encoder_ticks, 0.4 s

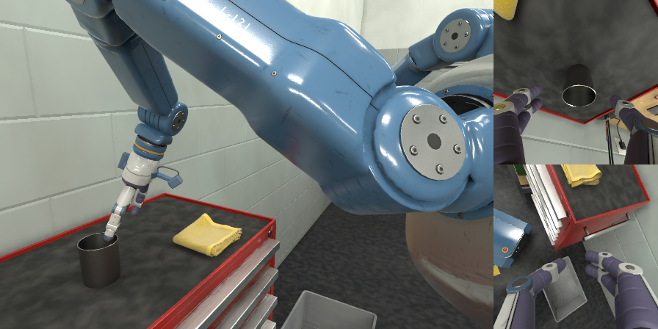R joints 127 -8 71 46 -54 -49, 668 -39 142, 10 52 -85, 86 38 33, 28, tips 0 -23 146, 12 22 146, -12 22 147. L joints 157 48 109 -85 -60 21, 491 506 130, 8 40 -91, -98 20 1, 102, tips 0 60 146, 12 -59 147, -12 -59 147. Torso joints 833. Camera -124 415 389, 93 -26 -24, -27 -96 1
3498,1958,2859,2568,1434,1491,28,0,-23,146,12,22,146,-12,22,147,3831,2597,3283,1084,1365,2283,102,0,60,146,12,-59,147,-12,-59,147,833

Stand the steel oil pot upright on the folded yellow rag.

3499,1957,2861,2569,1436,1491,28,0,-23,146,12,22,146,-12,22,147,3853,2651,3287,1029,1328,2296,102,0,61,145,12,-59,147,-12,-59,147,833
